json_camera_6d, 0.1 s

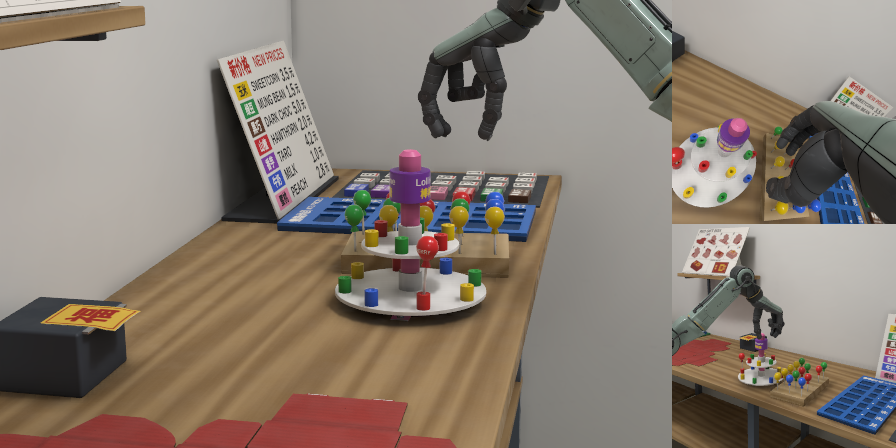R 174 -135 1538, 0 98 21, -85 -11 52, 47, tips 19 23 148, 31 89 150, 9 89 150, -13 48 79. Base. Camera 1324, -2 -97 -24
{"arm": {"position": [0.174, -0.135, 1.538], "rotation": [-0.534, 0.175, -0.827, -0.846, -0.113, 0.522], "gripper": 0.047, "thumb": [0.019, 0.023, 0.148], "index": [0.031, 0.089, 0.150], "middle": [0.009, 0.089, 0.150], "ring": [-0.013, 0.048, 0.079]}, "base": [0.000, 0.000, 0.000]}

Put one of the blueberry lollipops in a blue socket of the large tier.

{"arm": {"position": [0.189, -0.126, 1.581], "rotation": [-0.653, 0.174, -0.737, -0.758, -0.147, 0.636], "gripper": 0.048, "thumb": [0.019, 0.023, 0.148], "index": [0.031, 0.089, 0.150], "middle": [0.009, 0.089, 0.150], "ring": [-0.013, 0.048, 0.079]}, "base": [0.000, 0.000, 0.000]}
